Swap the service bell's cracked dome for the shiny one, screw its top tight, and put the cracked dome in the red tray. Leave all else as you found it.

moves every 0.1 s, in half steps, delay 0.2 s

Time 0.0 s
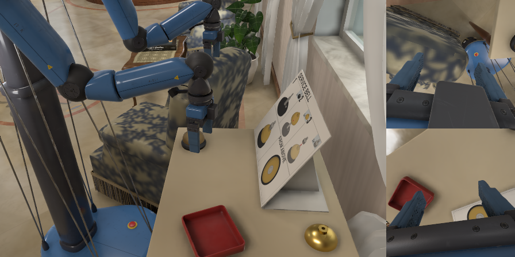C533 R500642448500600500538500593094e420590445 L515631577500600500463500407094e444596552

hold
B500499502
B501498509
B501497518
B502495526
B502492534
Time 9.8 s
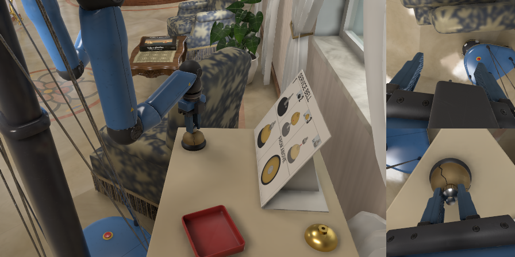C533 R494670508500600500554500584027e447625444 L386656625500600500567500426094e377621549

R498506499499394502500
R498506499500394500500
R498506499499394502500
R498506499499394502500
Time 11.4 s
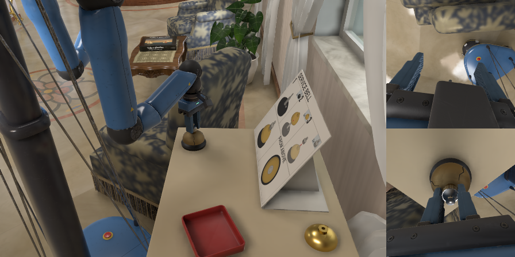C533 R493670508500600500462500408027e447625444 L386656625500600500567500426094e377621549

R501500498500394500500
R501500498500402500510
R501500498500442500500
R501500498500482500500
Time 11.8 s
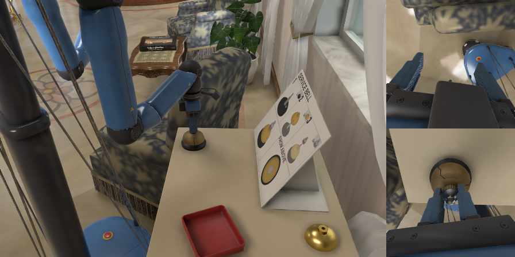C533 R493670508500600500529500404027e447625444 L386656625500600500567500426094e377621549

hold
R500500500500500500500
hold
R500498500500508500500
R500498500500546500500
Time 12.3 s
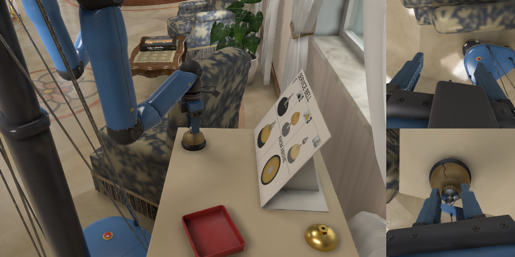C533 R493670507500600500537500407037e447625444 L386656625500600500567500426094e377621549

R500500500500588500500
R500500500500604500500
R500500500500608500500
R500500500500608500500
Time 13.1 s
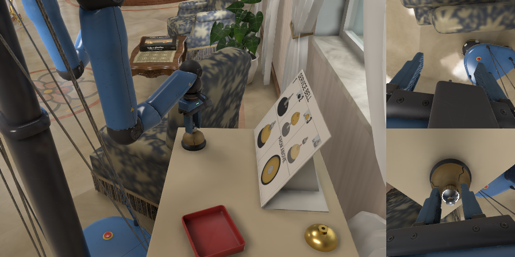C533 R493670508500600500421500439037e447625444 L386656625500600500567500426094e377621549

R500500500500606500500
R500500500500606500500
R500500500500608500500
R500498500500608500500
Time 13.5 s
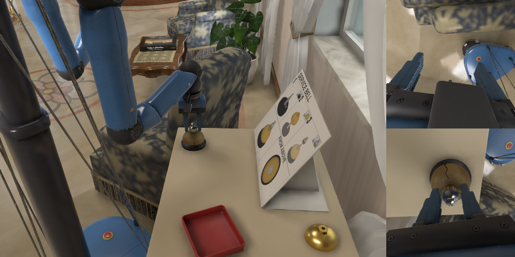C533 R493670508500600500401500517037e447625444 L386656625500600500567500426094e377621549

R500498500500608500500
R500500500500608500500
R500500500500608500500
R500500500500608500500
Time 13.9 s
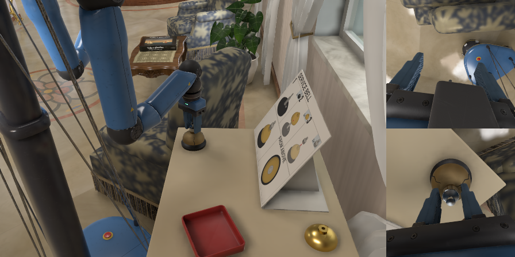C533 R493670508500600500447500585037e447625444 L386656625500600500567500426094e377621549

R500500500502608501500
R500500500502608501500
R500500500500608500500
R500498500500608500500
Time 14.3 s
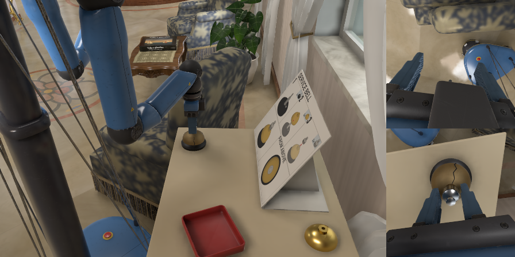C533 R493670508500600500528500596037e447625444 L386656625500600500567500426094e377621549

R500498500500608500500
R499500497500608500500
R499500497500606500500
R500500500500606500500
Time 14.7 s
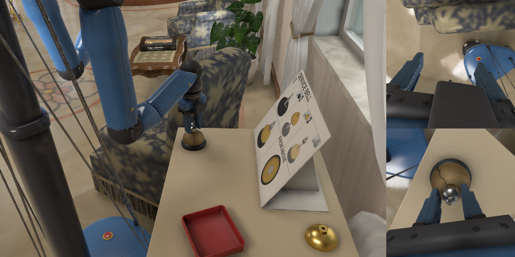C533 R493670508500600500594500534037e447625444 L386656625500600500567500426094e377621549

R500500500500600500500
R500500500500562500500
R500500500500522500500
hold
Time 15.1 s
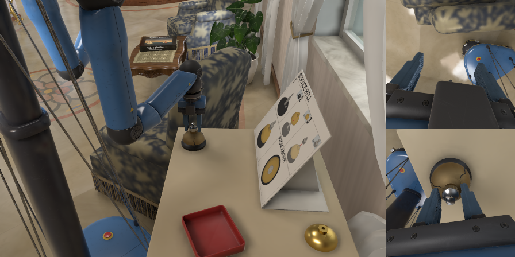C533 R493670507500600500596500470037e447625444 L386656625500600500567500426094e377621549

hold
R500498500500498500463
hold
hold
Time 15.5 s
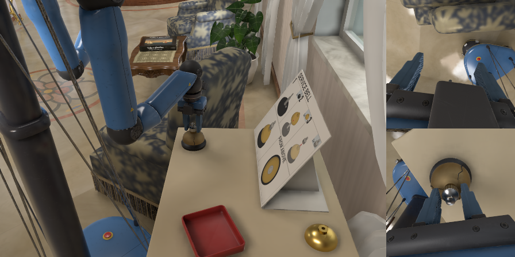C533 R493670508500600500594500467037e447625444 L386656625500600500567500426094e377621549

hold
hold
hold
R500500500500492500500
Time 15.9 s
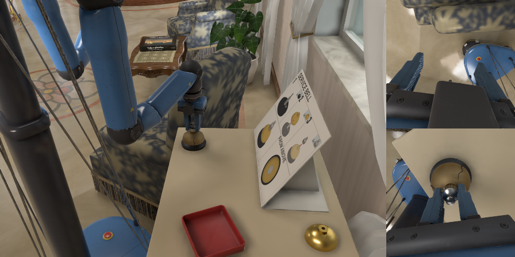C533 R493670508500600500594500467027e447625444 L386656625500600500567500426094e377621549

R500502500500454500500
R500504500500414500500
R500504500500396500500
R500506500500392500500
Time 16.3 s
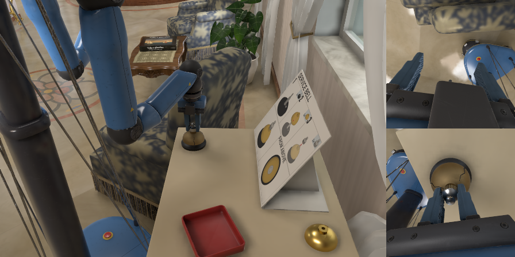C533 R493670508500600500600500501027e447625444 L386656625500600500567500426094e377621549

R500506500500390500500
R498508499500390500500
R498508499500392500500
R498508499500392500500
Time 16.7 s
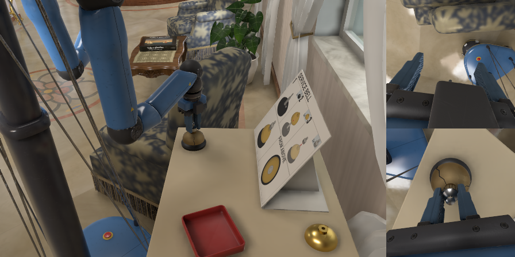C533 R494670508500600500559500581027e447625444 L386656625500600500567500426094e377621549

R498508499500390500500
R498508499500390500500
R498508499500390500500
R498508499500390500500
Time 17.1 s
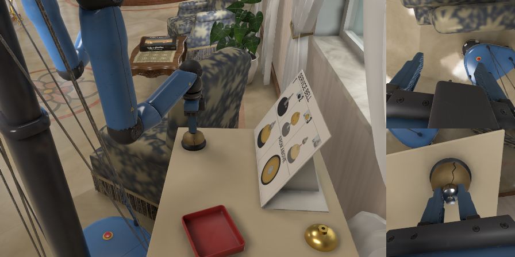C533 R494670508500600500479500598027e447625444 L386656625500600500567500426094e377621549

R498508499500392500500
R499508497500392500500
R499508497500390500500
R499508497500390500500
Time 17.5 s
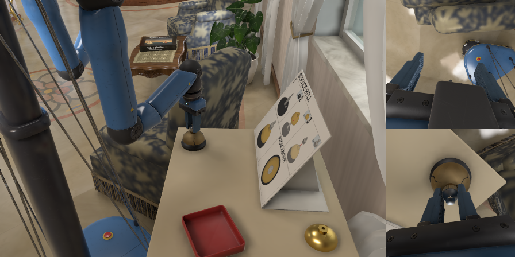C533 R494670508500600500419500559027e447625444 L386656625500600500567500426094e377621549

R499508497500392500500
R499508497498392499500
R499508497498390499500
R499506497500390500500
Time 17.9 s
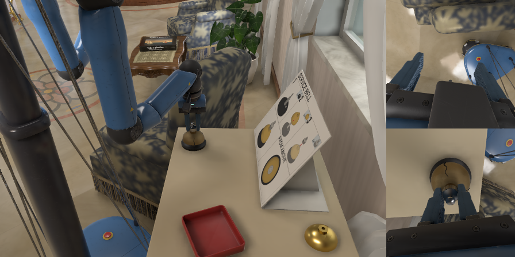C533 R493670508500600500402500479027e447625444 L386656625500600500567500426094e377621549

R499506497500392500500
R499506497498392499500
R501504498498392499500
R501502498500390500500
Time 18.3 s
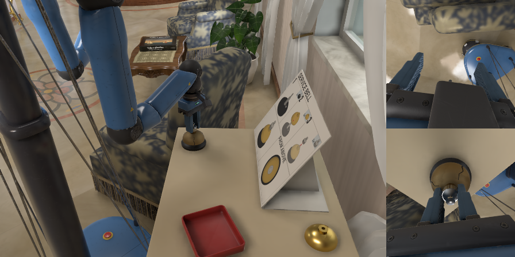C533 R493670508500600500450500414027e447625444 L386656625500600500567500426094e377621549

R501502498500390500500
R501500498500398500510
R501500498500438500500
R501500498500480500500
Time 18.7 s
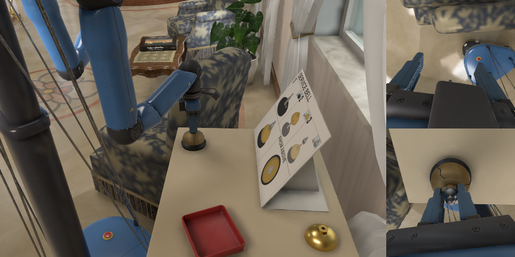C533 R493670508500600500534500406027e447625444 L386656625500600500567500426094e377621549

hold
R500500500500508500500
R500500500500546500500
R500500500500588500500
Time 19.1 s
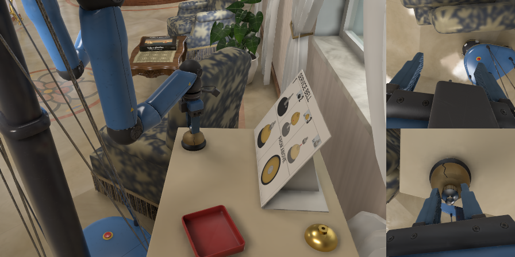C533 R493670507500600500535500406037e447625444 L386656625500600500567500426094e377621549

R500500500500606500500
R500500500500608500500
R500500500500608500500
R498500499500608500500
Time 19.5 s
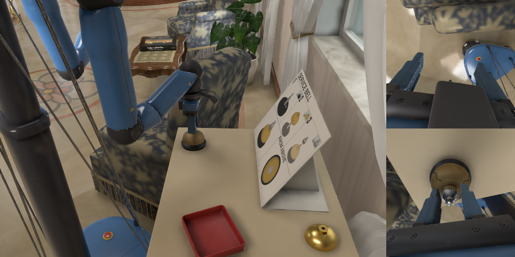C533 R493670508500600500462500408037e447625444 L386656625500600500567500426094e377621549

R498500499500608500500
R500498500500608500500
R500498500500608500500
R500500500500608500500
